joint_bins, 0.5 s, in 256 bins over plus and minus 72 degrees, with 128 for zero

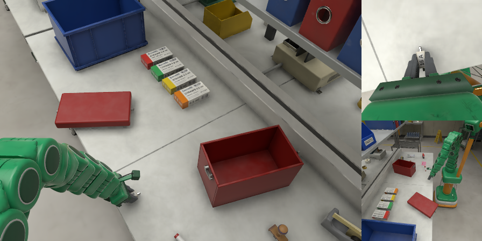R joints -53 4 -2 36 -52 7 -70, 389 283 25, 39 -5 -92, -11 -99 0, 19. Camera 275 -160 992, 36 51 -78, 84 -55 2

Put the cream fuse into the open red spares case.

129 125 138 125 125 136 118 0
